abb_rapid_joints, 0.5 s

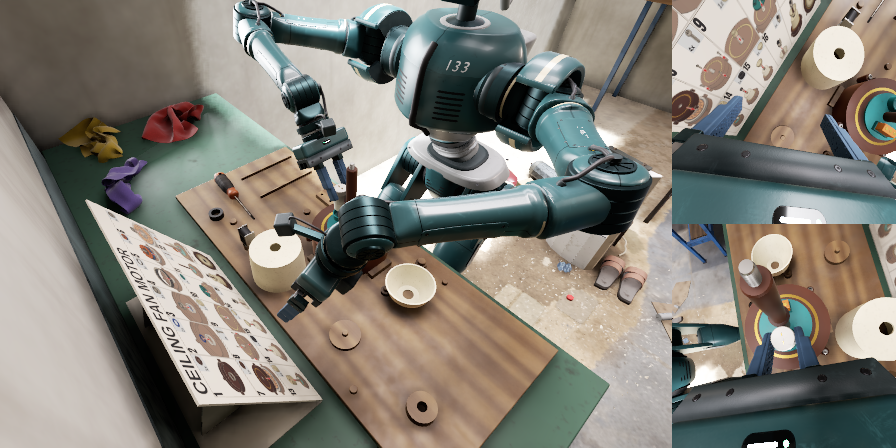R joints 104 36 -104 117 -74 46 -13, 385 9 977, 2 57 -82, 100 -3 0, 29. L joints 100 39 -101 75 -64 65 -39, 590 157 984, 16 -44 -88, -94 -33 -1, 110. Torso joints 359. Base. Camera 784 460 1485, -46 -54 -71, -75 66 -1
T_ROB_R: MoveAbsJ [104.5,36.4,-103.7,117.2,-74.3,46.0,-13.0], vmax, fine, tool0;
T_ROB_R: g_MoveTo 28.6;
T_ROB_L: MoveAbsJ [100.2,38.7,-100.8,75.1,-64.1,65.1,-39.3], vmax, fine, tool0;
T_ROB_L: g_MoveTo 110.0;
Set_torso [359.2];
Set_base [0.0,0.0,0.0];

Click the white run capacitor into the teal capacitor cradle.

T_ROB_R: MoveAbsJ [102.5,36.5,-105.3,117.7,-77.5,43.7,-12.5], vmax, fine, tool0;
T_ROB_R: g_MoveTo 20.5;
Set_base [0.0,-0.1,0.0];
